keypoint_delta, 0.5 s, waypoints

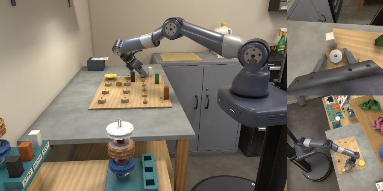R -10 368 1339, 56 76 32, 50 0 -87, 57. Base. Camera 1302, -1 36 93, 100 2 0

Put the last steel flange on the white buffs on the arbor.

R501499499510502480486502524 B500500500
